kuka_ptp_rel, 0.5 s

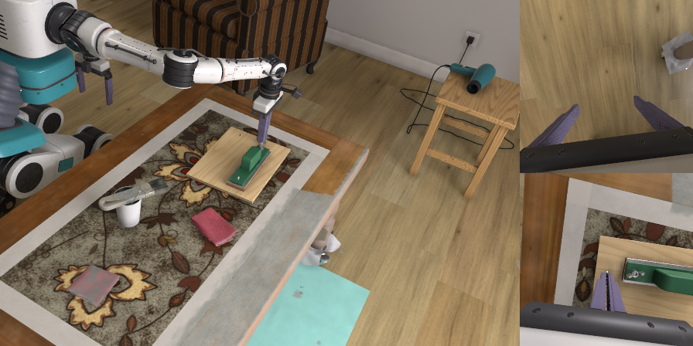R joints 25 90 -36 65 95 -80 60, 329 -696 547, 0 0 -100, -100 -7 0, 4. L joints 32 17 -62 98 36 -98 62, 368 58 374, 0 0 -100, 0 -100 0, 128. Torso joints 35. Base. Camera -886 -1222 1528, 70 30 -65, 48 -87 12

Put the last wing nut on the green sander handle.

R: PTP_REL {A1 1.00, A2 1.50, A3 1.15, A4 0.88, A5 0.18, A6 -2.46, A7 0.22}
R: GRIP(0.3)
